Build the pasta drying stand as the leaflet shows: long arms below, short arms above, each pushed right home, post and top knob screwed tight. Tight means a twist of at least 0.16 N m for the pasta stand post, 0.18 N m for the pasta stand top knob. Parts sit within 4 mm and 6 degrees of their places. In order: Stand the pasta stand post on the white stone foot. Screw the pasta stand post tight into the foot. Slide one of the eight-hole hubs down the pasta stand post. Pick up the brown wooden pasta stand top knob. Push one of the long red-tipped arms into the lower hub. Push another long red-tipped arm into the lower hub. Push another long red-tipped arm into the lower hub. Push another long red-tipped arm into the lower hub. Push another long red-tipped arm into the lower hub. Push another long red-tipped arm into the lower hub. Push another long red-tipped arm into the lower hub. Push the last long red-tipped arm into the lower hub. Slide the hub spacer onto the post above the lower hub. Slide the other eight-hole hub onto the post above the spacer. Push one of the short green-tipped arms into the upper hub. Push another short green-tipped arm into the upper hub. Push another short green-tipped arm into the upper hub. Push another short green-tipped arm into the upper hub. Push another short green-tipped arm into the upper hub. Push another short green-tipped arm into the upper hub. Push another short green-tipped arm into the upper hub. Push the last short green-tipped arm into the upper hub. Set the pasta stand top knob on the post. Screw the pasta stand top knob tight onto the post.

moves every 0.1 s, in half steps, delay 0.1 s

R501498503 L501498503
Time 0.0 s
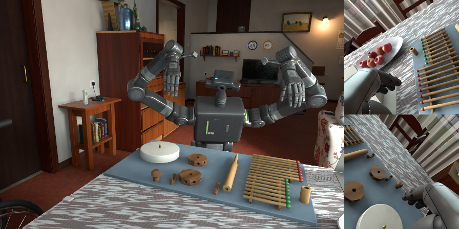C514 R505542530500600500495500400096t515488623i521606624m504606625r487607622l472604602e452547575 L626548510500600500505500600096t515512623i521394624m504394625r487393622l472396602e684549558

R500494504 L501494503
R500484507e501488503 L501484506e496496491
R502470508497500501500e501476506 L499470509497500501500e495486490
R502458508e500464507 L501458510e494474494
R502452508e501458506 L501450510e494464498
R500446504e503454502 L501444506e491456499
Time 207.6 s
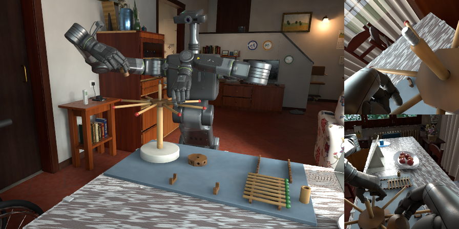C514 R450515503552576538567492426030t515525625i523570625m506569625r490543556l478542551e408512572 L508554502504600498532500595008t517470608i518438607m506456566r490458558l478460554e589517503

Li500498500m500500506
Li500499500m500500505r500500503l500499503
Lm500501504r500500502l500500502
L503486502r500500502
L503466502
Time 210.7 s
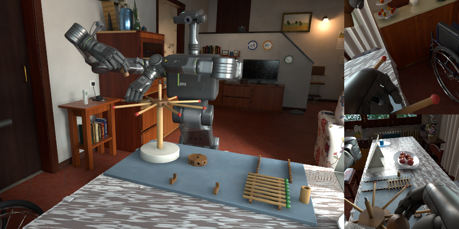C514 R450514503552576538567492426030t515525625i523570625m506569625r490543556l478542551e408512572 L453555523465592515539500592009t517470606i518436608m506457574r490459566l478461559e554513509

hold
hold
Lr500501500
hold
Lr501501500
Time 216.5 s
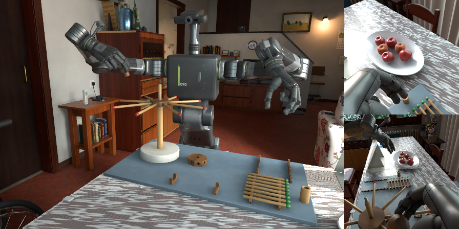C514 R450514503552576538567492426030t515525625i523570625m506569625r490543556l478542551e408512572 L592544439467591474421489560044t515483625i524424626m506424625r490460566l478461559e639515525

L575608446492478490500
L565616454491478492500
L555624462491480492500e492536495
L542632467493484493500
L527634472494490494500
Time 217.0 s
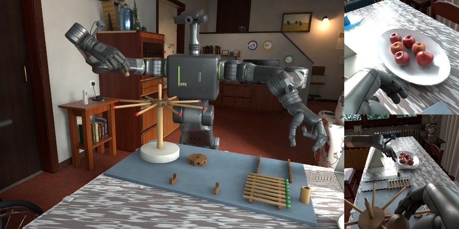C514 R451514503552576538567492426030t515525625i523570625m506569625r490543556l478542551e408512572 L608573427479591465411498546044t515483625i524424626m506424625r490460566l478461559e638524524

L511622479495494497500
L501598484
L495562490
L495528497
hold
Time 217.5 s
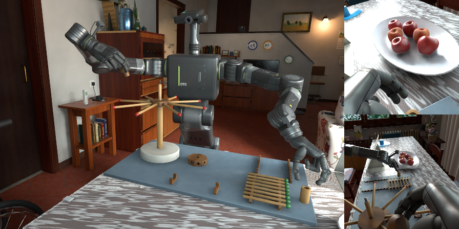C514 R450515503552576538567492426030t515525625i523570625m506569625r490543556l478542551e408512572 L610595423482591462410500544044t515483625i524424626m506424625r490460566l478461559e633533521

hold
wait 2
L496498502
L494496501
hold
hold
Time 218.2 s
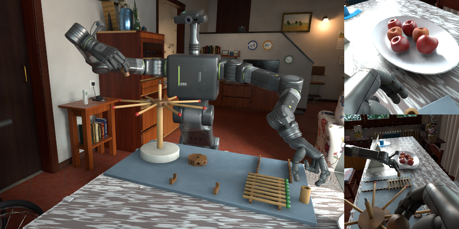C514 R450514503552576538567492426030t515525625i523570625m506569625r490543556l478542551e408512572 L610595423481591462410500544044t515483625i524424626m506424625r490460566l478461559e633533521

hold
L498516499498498499500e490502494
L498532496
L496540495
L498534496
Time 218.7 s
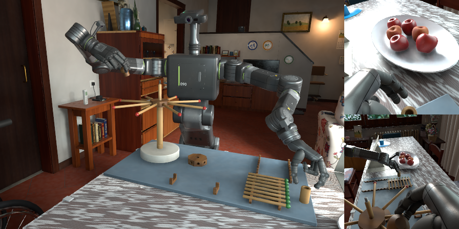C514 R450514503552576538567492426030t515525625i523570625m506569625r490543556l478542551e408512572 L609599422482591462410500543044t515483625i524424626m506424625r490460566l478461559e630535519

L497518498
L500506500
hold
hold
hold
Lt500494500i500505500m500505500
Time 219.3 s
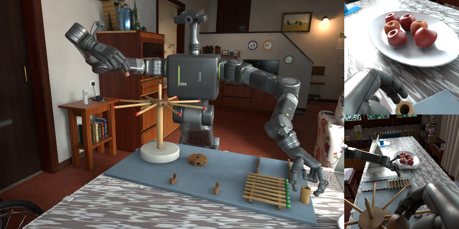C514 R450514503552576538567492426030t515525625i523570625m506569625r490543556l478542551e408512572 L609603422482591462410500543044t515483625i524424626m506424625r490460566l478461559e629536519

hold
Li500505500m500505500
Lt500495500i500506500m500505500
Lt500495500i500506500m500505500
Lt500495500i500506500m500505500
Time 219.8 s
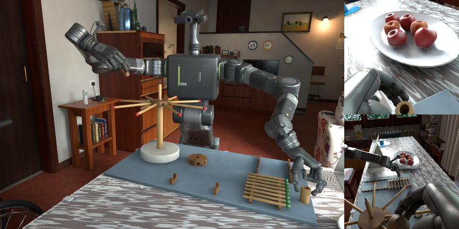C514 R450514503552576538567492426030t515525625i523570625m506569625r490543556l478542551e408512572 L609603422482591462410500543028t515475625i524433626m506432625r490460566l478461559e629536519

Lt500495500i500506500m500505500
Lt500495500i500506500m500505500
Lt500497499i500502499m500501499
Rt502512497i500495499m500494498 Lt501492498i499502499m500502499r500500499
Lt501488496i499504498m500503498r500500497l501500497
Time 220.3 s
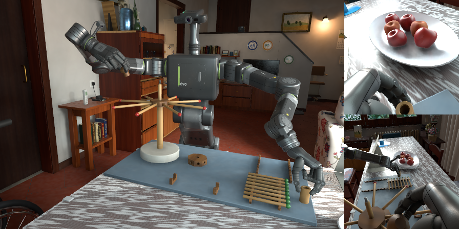C514 R450514503552576538567492426030t515525625i523570625m506569625r490543556l478542551e408512572 L609603422482591462410500543023t515473625i524436626m506435625r490460566l478461559e629536519

Lt501487496i499506498m500505498
L499484502t501488497i499507498m500506498r500500497
L499462502r500500497l501499497
L494438510500502500500
L482424524501508498500r500500497
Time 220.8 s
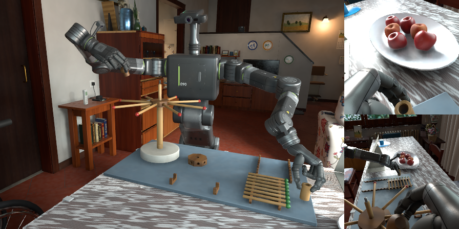C514 R450515503552576538567492426030t516525624i524570625m506569625r490543556l478542551e408512572 L608597422482591462410500543021t515472624i524436625m506435625r490460561l479460555e631534519

L460416541503518495500r500499497l500500498e529460514
L433412557505530492500
Rt500512498 L412414567508538488500
L398414570509544486500r500499498l500499498
L397418569509544489500
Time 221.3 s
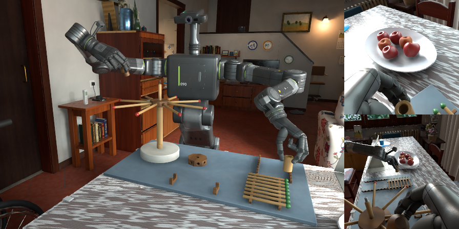C514 R450514503552576538567492426030t516525625i524570625m506569625r490543556l478542551e408512572 L592577435481593470423505564021t515472624i524436625m506436625r490459558l479460552e637526523

L393418567511546490500e496466495
L392418566512548493500r500499499l500499499e487464487
L390418565513550494500e480464483
L390422565512552496500e474466481
L389418562513554499500
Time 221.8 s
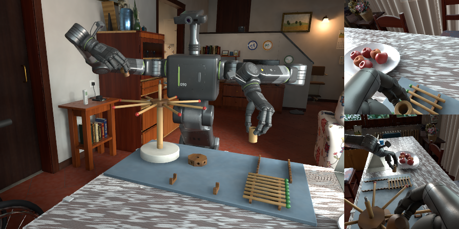C514 R450514503552576538567492426030t516525625i524570625m506569625r490543556l478542551e408512572 L566558451478597487454502589021t515472624i524436625m506436625r490458556l478458551e634518520

L390420565512556500500
L392424566513556501500
L391422563511558505500
L391422563510560506500e454468475
L393424567509560508500e453470477
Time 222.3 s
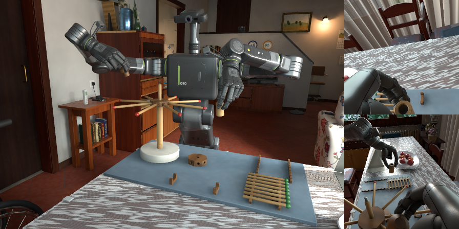C514 R450515503552576538567492426030t516525625i524570625m506569625r490543556l478542551e408512572 L536537469475596509506492599021t515471624i524436625m506436625r490458556l478458551e624510514

L394426570508560510500e444470476
L393428574509562513500
L394432577506564513500
L396438578506564513500
L394438584502564515500
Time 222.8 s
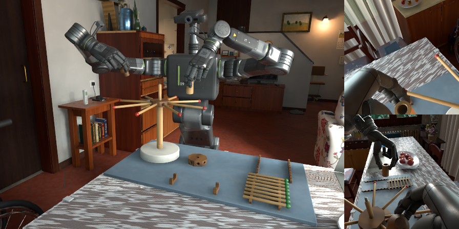C514 R450515503552576538567492426030t516525625i524570625m506569625r490543556l478542551e408512572 L513522486476593526552489585021t515471624i524436625m506436625r490458556l478458551e609505509

L398446587502564515500
L399450595499566516500e414496483
L412462586499558516500e422496488
L431476572498542515500
L459490545498524511500
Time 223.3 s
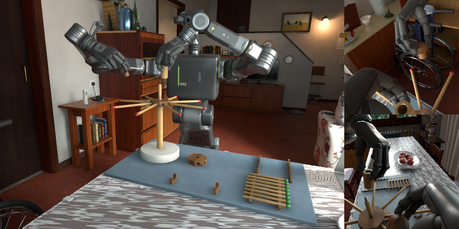C514 R450514503552576538567492426030t516525625i524570625m506569625r490543556l478542551e408512572 L490512506481591537587498550021t515471624i524436625m506436625r490458556l478458551e591504505

L485498524
hold
hold
L502498501500500500500
L502498501
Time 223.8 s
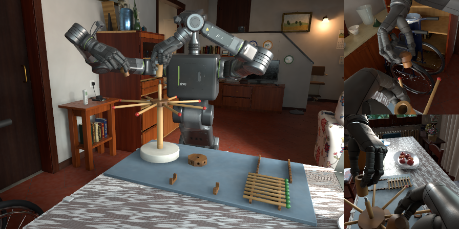C514 R450515503552576538567492426030t516525625i524570625m506569625r490543556l478542551e408512572 L487512509481591537589500546021t515471624i524436625m506436625r490458556l478458551e589505505

hold
hold
hold
L506498502
L508498503
hold
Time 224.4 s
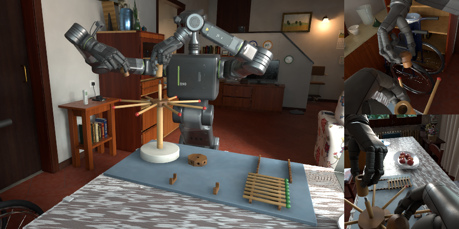C514 R450515503552576538567492426030t516525625i524570625m506569625r490543556l478542551e408512572 L488512509481591537589500546021t515471624i524436625m506436625r490458556l478458551e589505505

hold
hold
L503504502494500498500
L502508504488500497500
L504512505483500496500
L503512507483500496500
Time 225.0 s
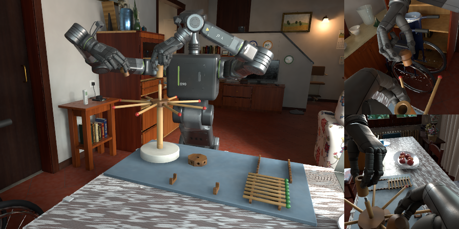C514 R450515503552576538567492426030t516525625i524570625m506569625r490543556l478542551e408512572 L488514509482593531589501546021t515471624i524436625m506436625r490458556l478458551e589504505

L504518505487500499500
L502522504491500499500
L503526502
L503528502
L502534501
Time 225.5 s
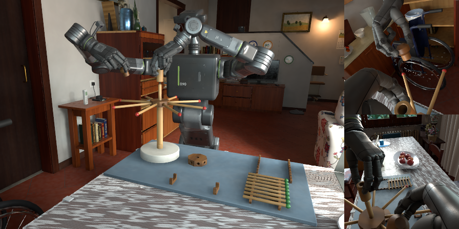C514 R450515503552576538567492426030t516525625i524570625m506569625r490543556l478542551e408512572 L488520509484595525589503546021t515471624i524436625m506436625r490458556l478458551e591506505

L502540501
L503548502
L503552502
L503552502
L502550501e508526498
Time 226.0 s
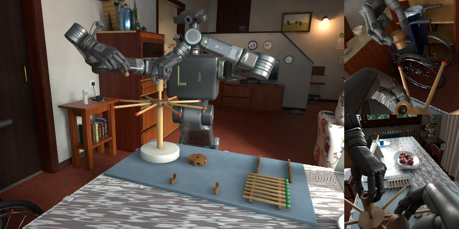C514 R450515503552576538567492426030t516525625i524570625m506569625r490543556l478542551e408512572 L488530509484595525589503546021t515471624i524436625m506436625r490458556l478458551e593513504

L502540501e510518499
L503528499
L504512500
hold
L503500502
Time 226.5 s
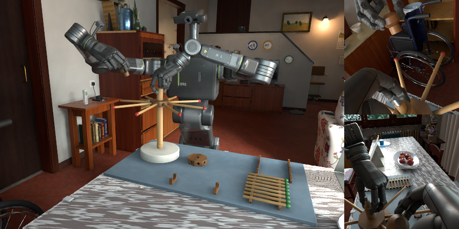C514 R450514503552576538567492426030t516525625i524570625m506569625r490543556l478542551e408512572 L488538509483595525589503545021t515471624i524436625m506436625r490458556l478458551e594515504

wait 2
Lt501494499i499504499m500503499
Lt500501500i500501500m500501500
Rt499512497 L502500501i500499500m500499500
Lt500501500i500498500m500498500
Lt500501500i500497500m500497500
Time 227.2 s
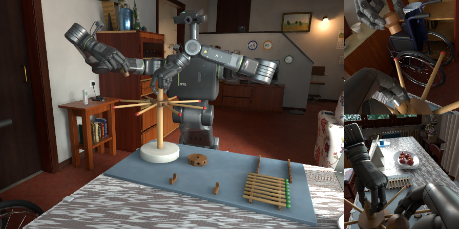C514 R450515503552576538567492426030t515525625i524570625m506569625r490543556l478542551e408512572 L488538509484595525589503546024t515474625i524435626m506435625r490458556l478458551e594515504

Lt500502500i500497500m500497500
Lt500508500i500492500m500492500r500500503l500501503
Lt500513500i500487500m500487500r500501504
Lt500516500i500483500m500483500r500503504l501502506
Lt500518500i500482500m500482500r500501505l500501503
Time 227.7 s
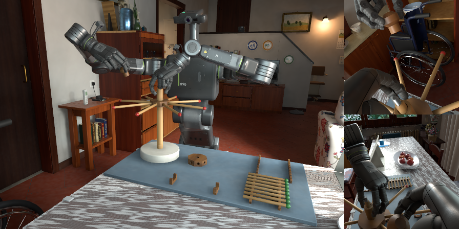C514 R450515503552576538567492426030t514525625i524570625m506569625r490543556l478542551e408512572 L488538509484595525589503546050t515486625i524421626m506421625r490459560l478460554e594515504

Rt502512497 Lt500518500i500483500m500483500r500501505
Lt500515500i499483500m500483500r500499503l500500502
Lt500511500r500500502
Lt500506499r500500502
Ll500500502
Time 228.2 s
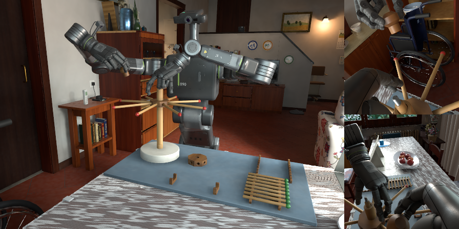C514 R450515503552576538567492426030t515525625i524570625m506569625r490543556l478542551e408512572 L488538509484595525589503546095t515508624i523399626m506398625r490460565l478461558e594515504

hold
Ll501500501
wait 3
L503484502
L503462502
L513446494
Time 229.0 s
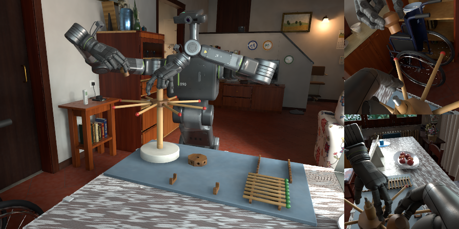C514 R450515503552576538567492426030t515525625i524570625m506569625r490543556l478542551e408512572 L488537509483595525589503546095t515509624i523399626m506398625r490460566l479461559e593514504

L532444483502502501500
L562452461504502505500
L597464441506502506500
L621480425507502507500
L631494420507504507500e594526527
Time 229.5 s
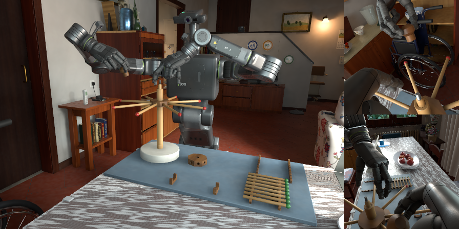C514 R450515503552576538567492426030t515525625i524570625m506569625r490543556l478542551e408512572 L501526501481594528589505545095t515509624i523399626m506398625r490460566l479461559e606515506

L630508422507506507500
L627520424507506507500
L623540426507508507500
L619556429506510506500
L608574438506512506500
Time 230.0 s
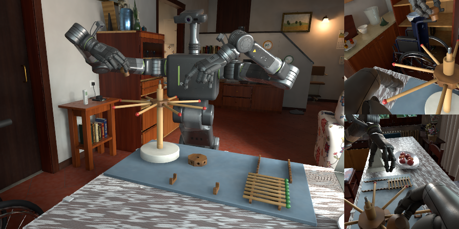C514 R450515503552576538567492426030t515525625i524570625m506569625r490543556l478542551e408512572 L532531482477591535591508540095t515509624i523399626m506398625r490460566l479461559e625524514

L596592445505514503500e529538521
L575614460503516502500
L548628476503520499500
L517640496502524497500
L484640518500526496500
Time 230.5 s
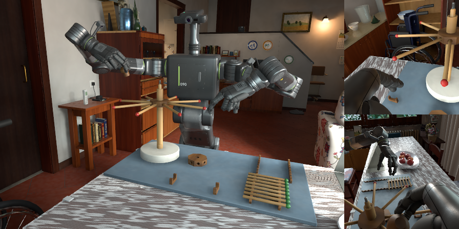C514 R450514503552576538567492426030t515525625i524570625m506569625r490543556l478542551e408512572 L551557472479589541596509528095t515509624i523399626m506398625r490460566l479461559e627535517

L456634536499528494500e463546491
L435622551498526492500e457544489
L422608559496526491500e450544489
L415600567496524491500e444548491
L426590560495520492500e449542494
